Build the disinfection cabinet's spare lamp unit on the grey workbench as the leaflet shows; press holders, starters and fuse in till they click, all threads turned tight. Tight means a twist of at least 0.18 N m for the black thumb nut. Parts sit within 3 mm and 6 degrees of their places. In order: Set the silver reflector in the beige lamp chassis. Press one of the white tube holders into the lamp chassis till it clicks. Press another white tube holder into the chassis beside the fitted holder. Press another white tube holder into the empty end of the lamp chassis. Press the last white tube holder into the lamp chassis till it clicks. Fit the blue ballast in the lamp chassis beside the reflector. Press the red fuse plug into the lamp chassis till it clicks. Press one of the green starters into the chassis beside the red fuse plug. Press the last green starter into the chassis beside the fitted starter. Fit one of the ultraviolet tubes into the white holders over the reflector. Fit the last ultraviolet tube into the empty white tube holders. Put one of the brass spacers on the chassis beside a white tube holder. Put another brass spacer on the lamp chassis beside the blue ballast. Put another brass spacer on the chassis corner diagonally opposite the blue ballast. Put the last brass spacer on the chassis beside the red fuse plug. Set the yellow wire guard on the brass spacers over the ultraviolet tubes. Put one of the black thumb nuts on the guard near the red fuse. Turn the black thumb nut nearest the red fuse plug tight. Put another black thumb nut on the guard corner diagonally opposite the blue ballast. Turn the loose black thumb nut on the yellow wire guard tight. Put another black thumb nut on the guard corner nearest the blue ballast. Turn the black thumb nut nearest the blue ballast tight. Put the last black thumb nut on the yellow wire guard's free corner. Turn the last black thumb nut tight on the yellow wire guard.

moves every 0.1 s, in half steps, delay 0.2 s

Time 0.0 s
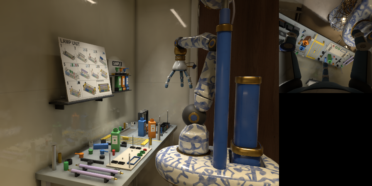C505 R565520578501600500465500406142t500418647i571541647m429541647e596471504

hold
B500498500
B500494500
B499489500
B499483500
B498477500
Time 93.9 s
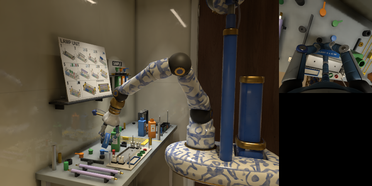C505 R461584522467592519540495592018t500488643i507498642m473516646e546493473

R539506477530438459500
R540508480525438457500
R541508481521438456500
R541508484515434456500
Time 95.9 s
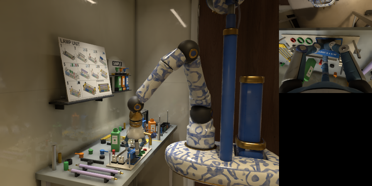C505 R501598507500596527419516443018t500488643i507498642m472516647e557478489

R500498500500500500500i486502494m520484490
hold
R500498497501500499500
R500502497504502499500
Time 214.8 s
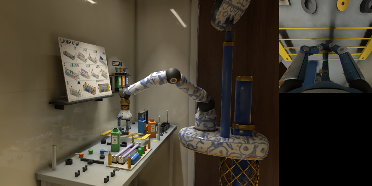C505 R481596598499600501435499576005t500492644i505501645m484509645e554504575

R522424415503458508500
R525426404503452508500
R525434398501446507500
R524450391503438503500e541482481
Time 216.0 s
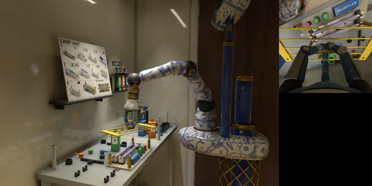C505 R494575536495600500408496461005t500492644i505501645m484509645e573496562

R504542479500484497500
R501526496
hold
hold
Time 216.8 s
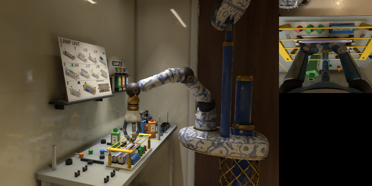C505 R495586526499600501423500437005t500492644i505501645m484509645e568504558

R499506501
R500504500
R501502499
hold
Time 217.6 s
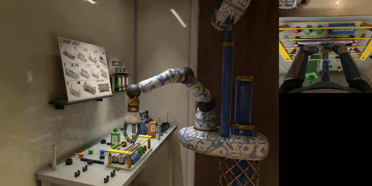C505 R495588525498600500422499437005t500492644i505501645m484509645e569504558

hold
hold
hold
R500506500
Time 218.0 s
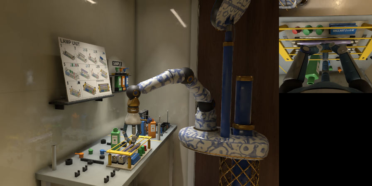C505 R495589525498600500422499437005t500492644i505501645m484509645e568505557

R499510501
R500508500
R501502499
R503500500
R503500503
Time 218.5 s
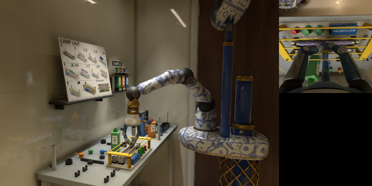C505 R495591525498600500422499437005t500492644i505501645m484509645e568505557

R501502501
R500506500
hold
hold
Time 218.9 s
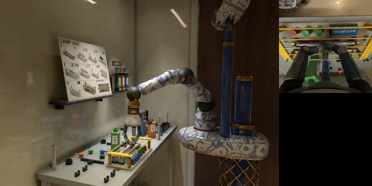C505 R496591526498600500422499437005t500492644i505501645m484509645e568505557

hold
Rt500511494i484492489m516491491
Rt500499500i499500500m501500500
Ri501500500m499500500
R500500500t500499500i501501500m499501500
Rt500499499i501501499m499500499
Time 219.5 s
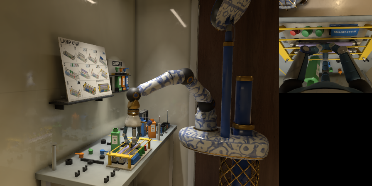C505 R495592526498600500422499437006t500491645i506501646m483509646e568505557

Rt500498499i502501499m499501499
Rt500490500i512508500m493504500
Rt500489502i515511501m492505501
Ri512509501m494503501
Ri505504501m499501501
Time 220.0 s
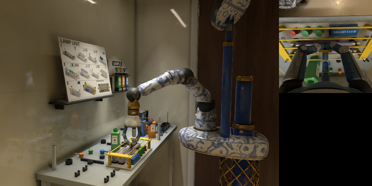C505 R495592525498600500422499437015t500487644i510503645m480511645e568505557

R499498501t500498500m502499500
R499494501m504498500
R499488501t500499500m504498500e504500496
R499478501m504498500
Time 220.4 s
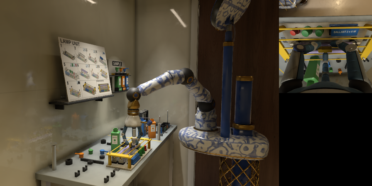C505 R495592526498600500422499437033t500478646i521512646m475514647e568505557

R500468503
R500454508
R503450528500506503500
R506452559500512506500
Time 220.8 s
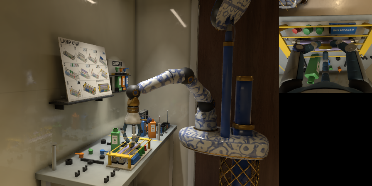C505 R495588526498600500422499437031t500477646i520511646m480512647e569504557

R510458589500516508500
R509462607500520508500
R510464617500522508500e543440545
R513464620500522508500e543446548
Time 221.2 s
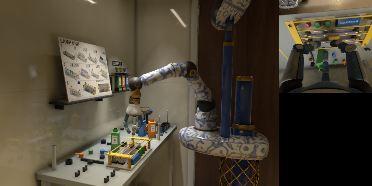C505 R496578537494600500418495443030t500477646i520511646m480512646e574494563

R513464620499524510500e540450554
R512466622499524510500e536454555
R512466622499524510500
R513466620499524507500
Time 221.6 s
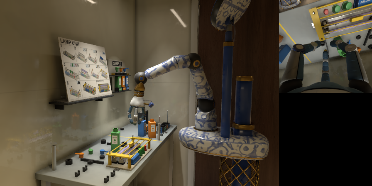C505 R498570562487599500410488457030t500477646i520511646m480512646e583482574

R512466622499524507500
R510466620497522508500
R512466619496522507500
R513468620496524504500e521484547
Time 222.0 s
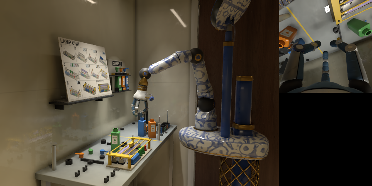C505 R501563587481598500405482474030t500477646i520511646m480512646e590474587

R512470622496524504500e516490538
R510472620496522504500
R510476623496522504500
R507480623497522503500
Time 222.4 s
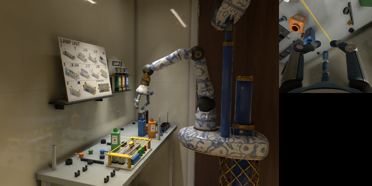C505 R503557613476597500403476491030t500477646i520511646m480512646e594470598

R505486623496522501500
R502492623496522499500
R498502624497520497500
R493512623497518497500
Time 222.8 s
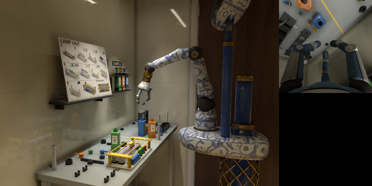C505 R505552638474597500404474507030t500477646i520511646m480512646e592470603

R489522622499518496500e408542527
R485532620499518493500
R481540616500516492500
R479546615500514492500
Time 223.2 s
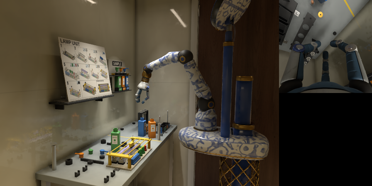C505 R504554664477597501405477521030t500477646i520511646m480512646e575476608

R478552610500514492500
R473558609501512490500
R472562605504512490500
R472562599504510490500
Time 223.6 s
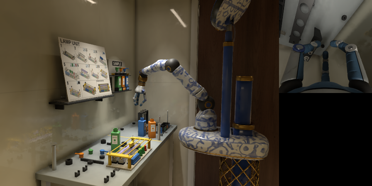C505 R501564689485599501406485531030t500477646i520511646m480512646e557490622

R472562588503510492500
R476562572503508494500
R483560548503506497500
R487556521
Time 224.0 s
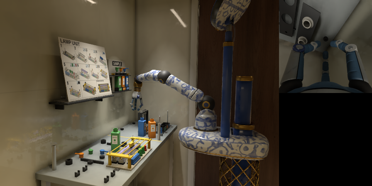C505 R495577709493600503408493538030t500477646i520511646m480512646e548510642

R492556506
R494554500e486522494
R494552500
R494548500
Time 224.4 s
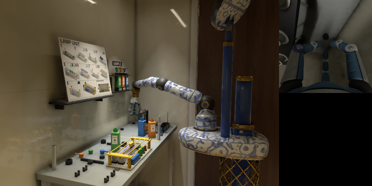C505 R493590716495600504409494541030t500477646i520511646m480512646e546521649

R497534500
R499516501
hold
hold
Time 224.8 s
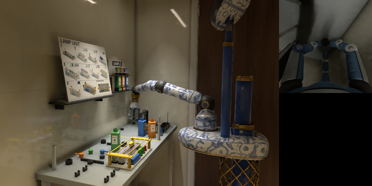C505 R492600716495600504409494541030t500477646i520511646m480512646e544525649

hold
R500514500t500496500i503502500m497502500
R499528501499500499500
R499532501t500497500
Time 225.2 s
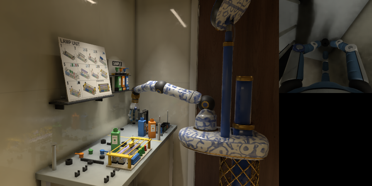C505 R492601716495600504409493540030t500477646i520511646m480512646e544526649

R499528501
hold
R500504500
hold
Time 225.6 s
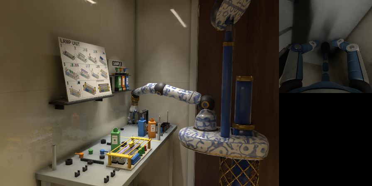C505 R492607716495600504409494540037t500473646i523513646m477513647e544529650

R500500500
Rt500502500i498499500m502498500
Rt500505500i496498500m504497500
hold
Rt500505500i496498500m504498500
Rt500505500i496498500m504498500
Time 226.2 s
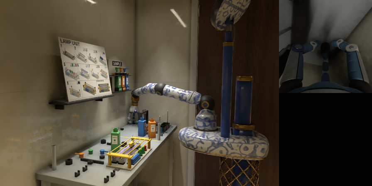C505 R492607716495600504409494541032t500477646i521512647m479512647e543530650

Ri496498500m504498500
R500500500t500505500i496498500m504497500
Rt500501499i499499499m502499499
Rt500506497i492495496m508495496
Rt500511495i486491492m515491492
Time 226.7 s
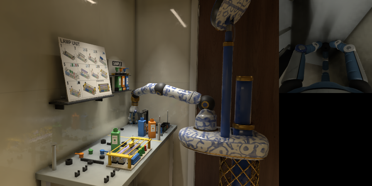C505 R492607716495600504409494541023t500481647i517510647m483510647e543530650

Rt500514493i482490490m518489489
Rm517490490
Ri483491491
R500498500
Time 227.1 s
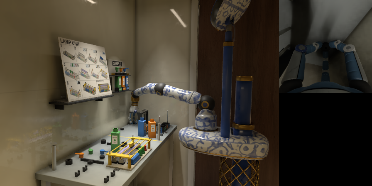C505 R492607716495600504409494541021t500482646i516509646m484509646e543530650

R500494500
R501490501
R501488501
R500486500
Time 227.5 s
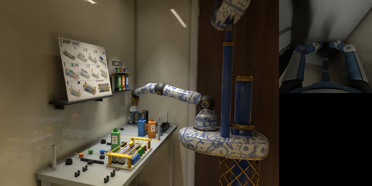C505 R492607716495600504409494541020t500483646i516509646m485509646e543529650

R500486500
R501490499
hold
hold
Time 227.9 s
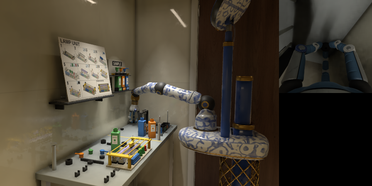C505 R492604716495600504409494541020t500483646i516509646m485509646e544528650

hold
R499482493503494503500
R496460484504484507500
R489444466507468513500
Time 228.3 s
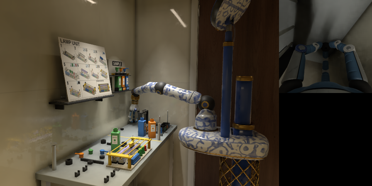C505 R492604716495600504409494540020t500483646i516509646m485509646e544528650

R484440451513454518500e507416434
R480434435520442523500
R479428425526434525500
R479428419530432524500
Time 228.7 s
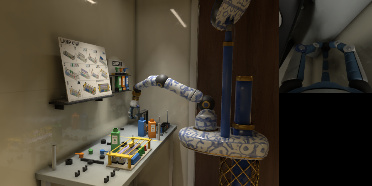C505 R489592709483598508403482514020t500483646i516509646m485509646e545514641

R479432417534432523500
R479436408538432521500
R483440404541434518500
R488444398544436515500i484490491m516490491
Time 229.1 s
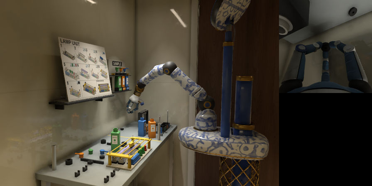C505 R483577692460590515414468461020t500483646i516510646m485509646e556493626

R494450393545440511500e579444460
R502462387542446506500e573454460
R511476384537452500500e565466460
R521492385530462496500e556476457
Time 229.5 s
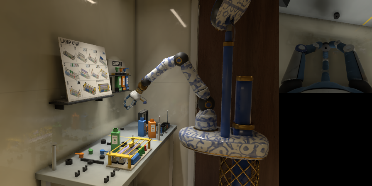C505 R481566670443579520444480419020t500482646i516509646m485509646e573478617

R529506385523470491500e547482450
R536516387514476486500e537488446
R542524390508480483500e530494445
R544530394506484480500
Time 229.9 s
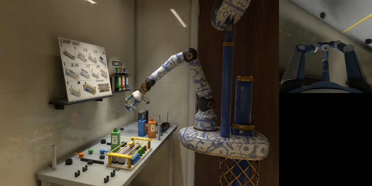C505 R485565646440577520468500405020t500482646i516509646m485509646e585472608

R545534395503488477500
R546538397500488475500
R551540398497488475500
R549538399497488472500
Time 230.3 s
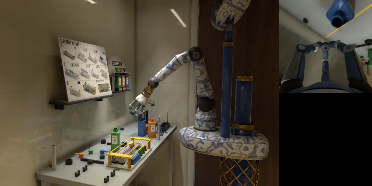C505 R495571623449585517479507403020t500482646i516509646m485509646e591471596

R549536397498486470500
R545532392497480469500e497510463
R544528391497474469500e493512467
R538520388497466469500e489514472
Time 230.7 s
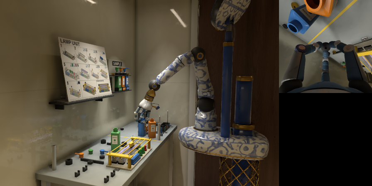C505 R506579602466593512490510401020t500482646i516509646m485509646e593473588

R532512385497458469500
R525504384497448469500
R519498387496444470500
R515496397493444473500
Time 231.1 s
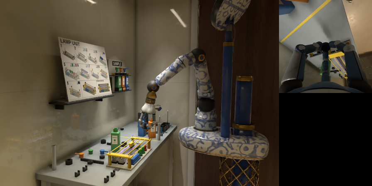C505 R514583578485599506518508402020t500482646i516509646m485509646e591475582

R510498414491448477500
R504512442493464484500
R501524467496480493500e479518479
R500520486497490497500e490512484
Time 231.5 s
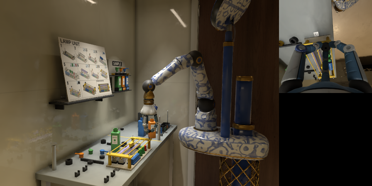C505 R517583558502600500554499416020t500482646i516509646m485509646e585479577

hold
hold
hold
R501504499501500504500
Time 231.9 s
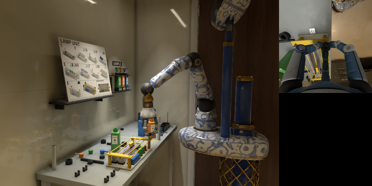C505 R517587555504600499559497419020t500482646i516509646m485509646e583482574

R503508497503500508500
R503508497
R500508500
R499510501
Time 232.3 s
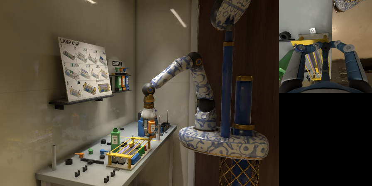C505 R518588555501600500559500419020t500482646i516509646m485509646e584482574

R500510500i483490490m515489491
hold
hold
hold
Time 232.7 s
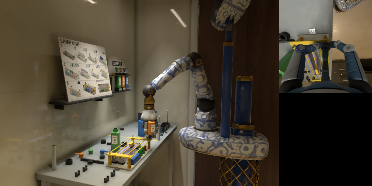C505 R518590555500600501559500419020t500482646i516509646m484509646e583482573

R500502500
R500506500501508501500
R500506500501546501500
R501502501500590500500
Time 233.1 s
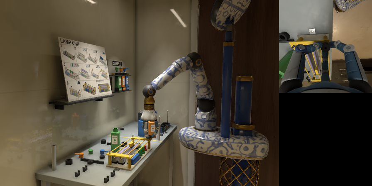C505 R518590555500600501559500419020t500482646i516509646m484508646e583482573

R501500501500612500500e514512469
R500500500500614500500
R501500499500614500500e515516465
R501502501500616500500i484491492m516491492
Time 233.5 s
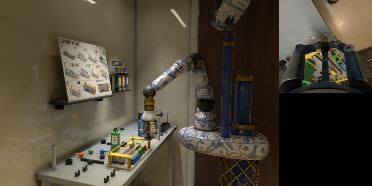C505 R518591555500600501499501400020t500482646i516509646m484508646e585484569

R503502500500616500500e515520465
R503502500501616499500
R501502499501616499500e514526463
R501502499500616500500
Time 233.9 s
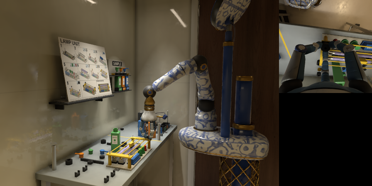C505 R518591555499600501425500434020t500482646i516509646m484509646e588487562

R501502499500616500500e515528462
R501502499500616500500
R501502499501616499500e511534460
R500504500500616500500
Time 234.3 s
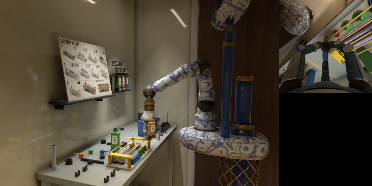C505 R518590555500600501401499512020t500482646i516509646m484509646e591492555

R500504500500616500500e508538466
R500502500500616500500
R499504499501616499500e506540469
R500504500500614500500
